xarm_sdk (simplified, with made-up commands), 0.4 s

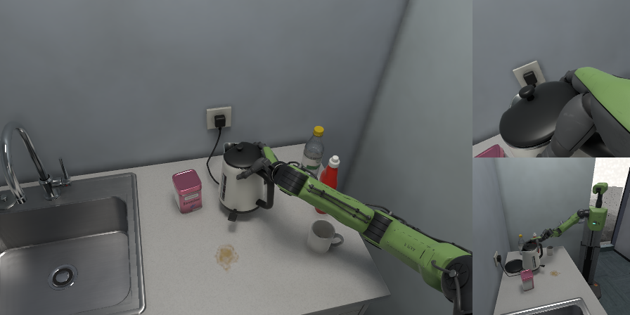R 618 -561 224, 80 -10 -60, -8 -100 6, 96, tips 14 -13 121, 20 117 116, 2 116 120, -13 112 118. Camera 460 295 1122, 15 -69 -71, -97 -25 3
arm.set_servo_cartesian([618.4, -560.7, 223.5, 174.0, -53.2, 0.4])
arm.set_gripper_position(850)
arm.move_thumb(13.7, -13.3, 121.4)
arm.move_index(20.1, 116.6, 115.8)
arm.move_middle(2.5, 115.7, 119.6)
arm.move_ring(-13.3, 111.8, 118.4)

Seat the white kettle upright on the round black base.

arm.set_servo_cartesian([616.3, -631.3, 226.7, 173.9, -53.1, -4.8])
arm.move_thumb(18.8, 23.7, 124.4)
arm.move_index(21.0, 102.6, 120.8)
arm.move_middle(3.4, 100.7, 122.5)
arm.move_ring(-13.3, 109.5, 118.7)
